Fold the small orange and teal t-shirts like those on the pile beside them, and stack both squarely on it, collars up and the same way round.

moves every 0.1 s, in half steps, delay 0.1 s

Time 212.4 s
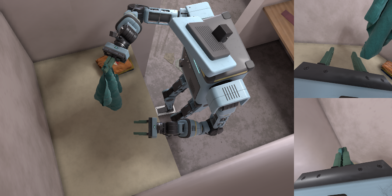C568 R480759383454503412413517546003e515798496 L519858348401510503503501600055e645879354

L484490511502518494500
L483490513499520494500e478484446
L483488513499520494500e475482446
L484486511499518494500
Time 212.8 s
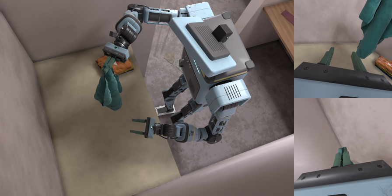C568 R480759383454503412413517546003e515798496 L515856350403514517517501598055e640876342

L484488511500518496500
L481484512502518501500
L479480515504518509500
L477476514506518513500
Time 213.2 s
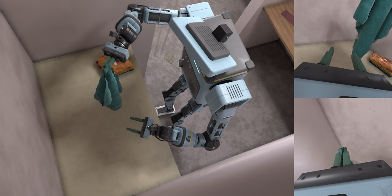C568 R480759383454504412413517546003e515798496 L511853353406515530531500595055e635871331

L478474512506518513500
L479476510506518513500
L481480512504516512500
L486484510505516510500
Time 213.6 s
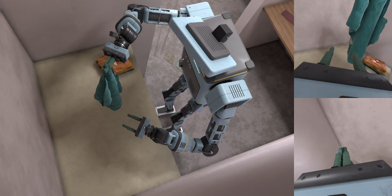C568 R480759383454504412413517546003e515798496 L506848356410504543543500590055e629865323

L493486507507516511500
L498492503505510508500
hold
hold
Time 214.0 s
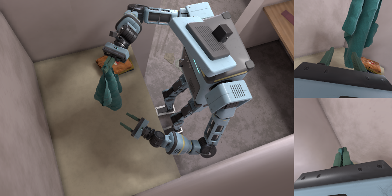C568 R480759383454504412413517546003e515798496 L505845357414497551551500586055e627865323

hold
R508502503502494494500 L507498504500504500500
R516506505501488487500 L513494506499510502500
R518506509500484486500 L516492508499510502500
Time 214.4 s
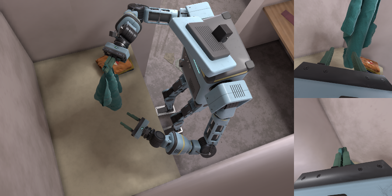C568 R482759384458506410412521543003e515797498 L506844358416496554554500584055e627865323

R516506508500484486500 L515496510500510500500
R516506508499484483500 L514496509500510500500
R516504508499486483500 L515494507500510500500
R516504508500486486500 L515494507500510500500
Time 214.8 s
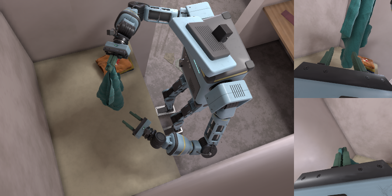C568 R485761385468510406411531533003e515797500 L509843359419496559559500581055e628865323

R517504506500484486500 L514494509500510500500
R517506506501484484500 L514496509500510500500
R515506507501484484500 L515494507500510500500
R515504507500484486500 L513494506500510500500
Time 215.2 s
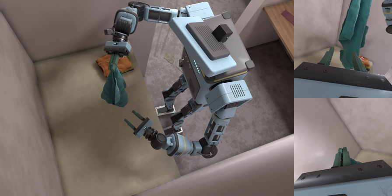C568 R489762387482513402412542522003e515799501 L513842361425496566566500575055e629864322

R516506505501486484500 L513496506500510500500
R516504505499486483500 L513496506500510500500
R515504507498484485500 L512496507500510500500
R515504507500484486500 L510496506500512500500
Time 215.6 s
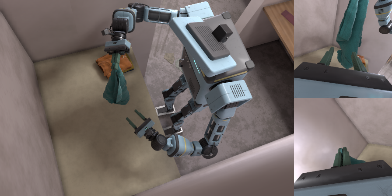C568 R492763388493514401416552513003e516801501 L515841362429496571571500571055e628864322

R513502506501486484500 L511496505500512500500
R513502506499486483500 L511496505500510500500
R513504506501484484500 L511496505500510500500
R513502506500484486500 L508496505500510500500
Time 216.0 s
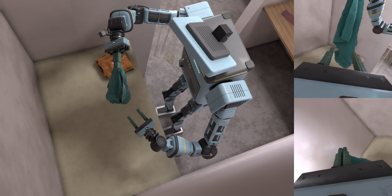C568 R495764390508514401422563503003e515804499 L518840364436497577577500564055e627863321

R511500505500486486500 L508496505500510500500
R510502504501486484500 L508498505500510500500
R511502505499484483500 L510498504500510500500
R511502505499484483500 L508498503500510500500
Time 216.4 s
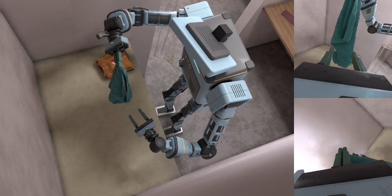C568 R498764391520512403431572494003e516806496 L520840365442496582582500558055e626863321

R508500505500486486500 L507498504500510500500
R507500504500486486500 L507496504500510500500
R508500503501484484500 L505498503500510500500
R508500503501484484500 L505500503500510500500
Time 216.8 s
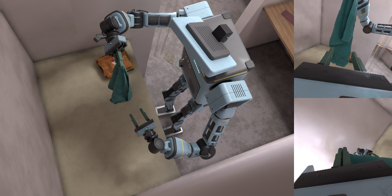C568 R500764392533509406441579487003e516807493 L521839366448496586586501552055e624862320

R505500503498486485500 L505500503500510500500
R505500503499486483500e501500487 L503498502500510500500
R505498503500486486500 L503498502500510500500
R503496502500490493500
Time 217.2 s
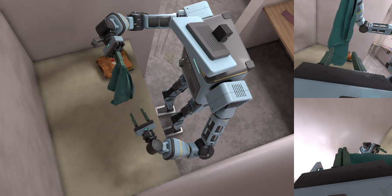C568 R501764392543504410452586481003e516808490 L522839366455496589589501545055e621861320

L500502500
R501498498
hold
hold
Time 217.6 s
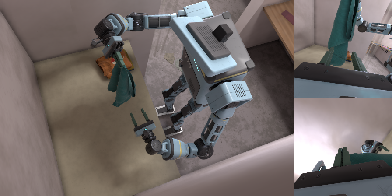C568 R501764392545504411453586480003e516808489 L522839366456496590590501544055e621861320

hold
hold
hold
hold
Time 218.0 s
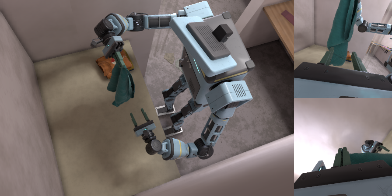C568 R501764392545504411453586480003e516808489 L522839366456496590590501544055e621861320

hold
hold
hold
hold
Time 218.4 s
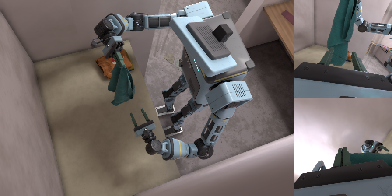C568 R501764392545504411453586480003e516808489 L522839366456496590590501544055e621861320

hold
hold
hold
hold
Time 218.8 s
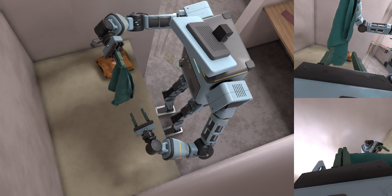C568 R501764392545504411453586480003e516808489 L522839366456496590590501544055e621861320

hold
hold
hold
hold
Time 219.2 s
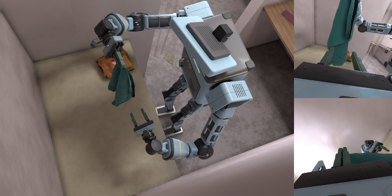C568 R501764392545504411453586480003e516808489 L522839366456496590590501544055e621861320

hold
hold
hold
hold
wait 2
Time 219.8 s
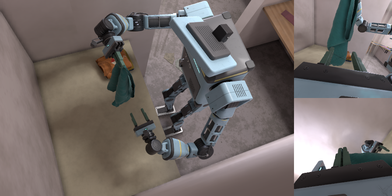C568 R501764392545504411453586480003e516808489 L522839366456496590590501544055e621861320

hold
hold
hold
L495488511500504500500
L489478524500508500497
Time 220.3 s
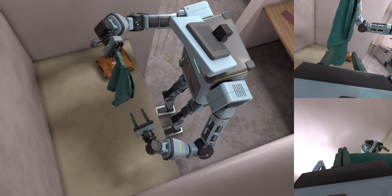C568 R501764392545504411453586480003e516808489 L522839366456496590590501544055e621861320

L485474531501510498500
L488478530501510498500
L490482531500508500500
L493488533500508500500
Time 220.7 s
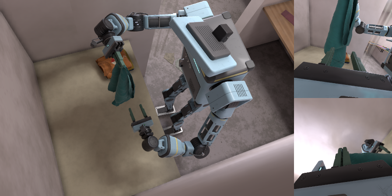C568 R501764392545504411453586480003e516808489 L519834372462496592592500538052e614860321

L492490535e479496503
L492494540
L492496542
L492496542500500500497
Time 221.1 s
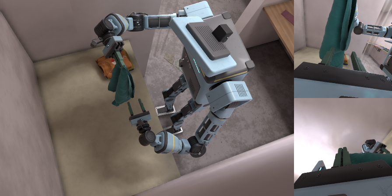C568 R501764392545504411453586480003e516808489 L517832381465496594594500535052e609860324

L493498533
L496498521
L498498511
L501500503
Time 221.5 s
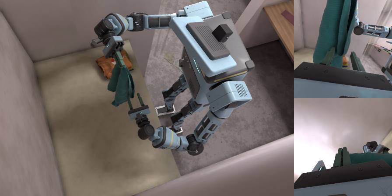C568 R501764392545504411453586480003e516808489 L516831387465496594594500535049e607860325

hold
L500502500500500500491
L500500500
hold
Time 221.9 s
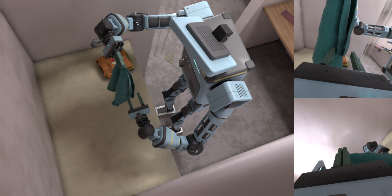C568 R501764392545504411453586480003e516808489 L516831388465496594594500535040e607861326

hold
L500500500500500500490
hold
L500500500500500500490
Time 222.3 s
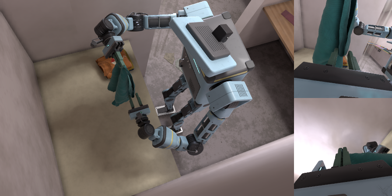C568 R501764392545504411453586480003e516808489 L516831388465496594594500535030e607861326

hold
L500500500500500500490
hold
hold
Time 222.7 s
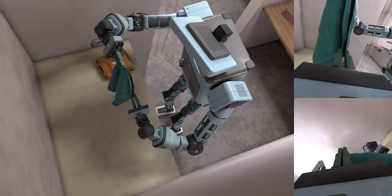C568 R501764392545504411453586480003e516808489 L516831388465496594594500535010e607861326

hold
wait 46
L500500500500500500495
L500500500500500500495
hold
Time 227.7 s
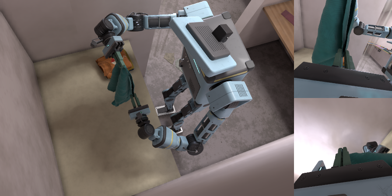C568 R501764392545504411453586480003e516808489 L516831388465496594594500535003e607861326

hold
hold
hold
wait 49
Re503518481
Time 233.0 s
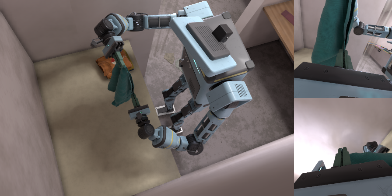C568 R501764392545504411453586480003e516808489 L516831388465496594594500535003e607861326

Re507528467
R501502498e507528462
Re510524461
Re511524460
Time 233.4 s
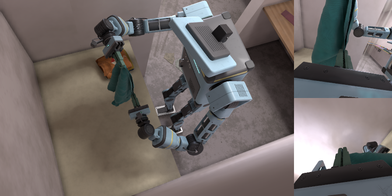C568 R501764392545504411453586480003e517812483 L516831388465496594594500535003e607861326

Re512520458
R500502500
Re504506486
hold
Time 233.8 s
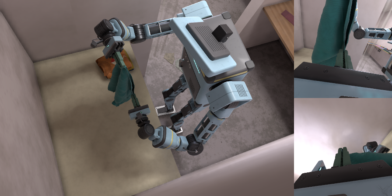C568 R501764392544504410453586480003e519816476 L516831388465496594594500535003e607861326

hold
hold
hold
hold
Le499504509
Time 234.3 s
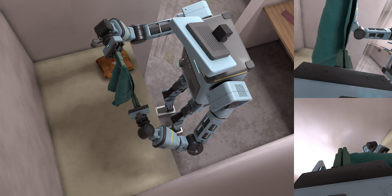C568 R501764392544504411453586480003e519817475 L516831388465496594594500535003e607861326

Le496518528
Le493528545
Le490530553
Le488526556
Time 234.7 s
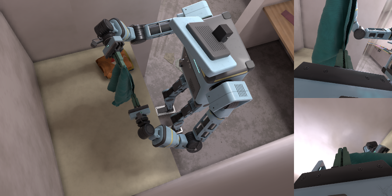C568 R501764392544504411453586480003e519817475 L516831388465496594594500535003e606864331

Le487522558
Le489516547
hold
hold
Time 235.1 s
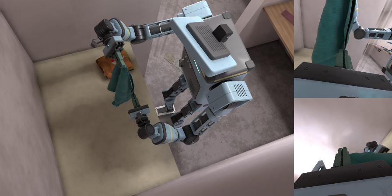C568 R501764392544504411453586480003e519816475 L516831388465496594594500535003e603869343

hold
hold
hold
hold
R493500507502510494500 L506492499497498498500
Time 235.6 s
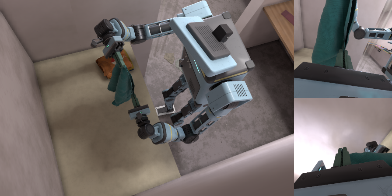C568 R501764392544504411453586480003e519816475 L516831388465496594594500535003e604869343

R485500516502522489500 L511484498492494495500
R482500522501528487500 L513480499490492494500
R483500523500528488500 L513480499492492495500
R482502522500526488500 L511480498492492495500
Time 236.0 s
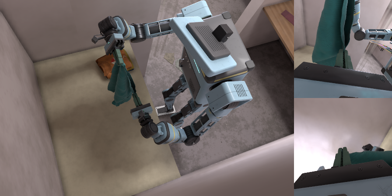C568 R498764396527502404458590490003e520822482 L519827387460504592592498540003e605868339

R480504520501526487500 L511480498492492495500
R482504522503526488500 L508480498492494495500
R482504522503526488500 L507480500492494495500
R481504523502528489500 L507480500492492495500
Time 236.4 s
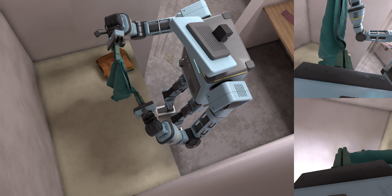C568 R493765401507501400465594499003e520826489 L521823387456512589589497545003e605865335

R481508523502528489500 L508480498492492495500
R482506524501526487500 L507478500492492495500
R481506523501526487500 L506478499491492492500
R480508525503526488500 L503476499491494492500
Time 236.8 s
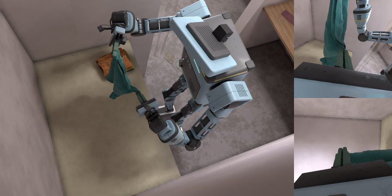C568 R489766406486503401475597506003e521828497 L522818387451520585586496550003e603862331

R480508525503526488500 L503476499492494495500
R481508526502528489500 L501478498492494495500
R481510526502528489500 L501476498492492495500
R479512529499528490500 L500474500492492495500
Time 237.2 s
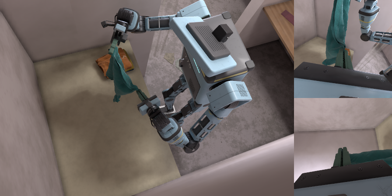C568 R485768412466506406485598512003e522829502 L523813386448528581583496555003e599857327

R478516531497526493500 L499474502490492494500
R477520533496528495500 L496470502490492494500
R476522534496528495500 L497466505492492495500
R475526536499528494500 L496466507492494495500
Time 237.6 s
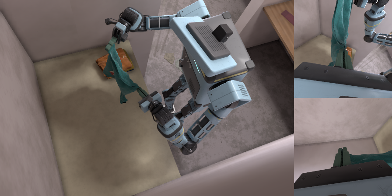C568 R480772419448505415491599511003e524833506 L522807387445536575580496560003e592850324

R475530539499528494500 L495462508492494495500e458462499
R474530541496528495500 L494462510492492495500
R474534541496528495500e518534505 L495464511492492495500
R476532537496528495500e519532500 L496464510490492494500
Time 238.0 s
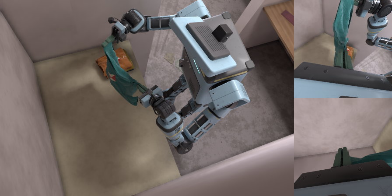C568 R474779428431506428498599510003e527839509 L521799389442543570576497565003e583841324

R479532534496528495500e517528499 L496468510490492494500
R479530534498528496500e515524495 L496470510492492495500
R480528532499528494500 L495474508492492495500
R483524527496528495500 L496476507492494495500
